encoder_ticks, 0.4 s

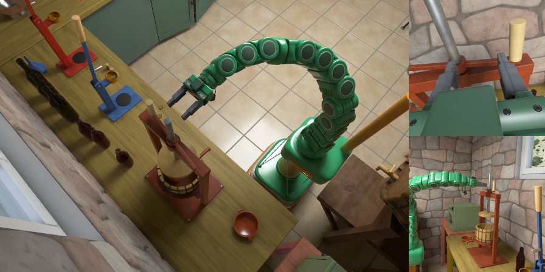R joints 20 1 22 17 13 13 -57, 597 -421 1489, 99 -5 -15, -5 -100 0, 58. Camera 865 -58 2294, -29 -27 -92, -67 74 0
2281,2060,2298,2237,2199,2200,1399,58

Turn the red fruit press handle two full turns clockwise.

2234,2098,2307,2184,2217,2227,1391,53
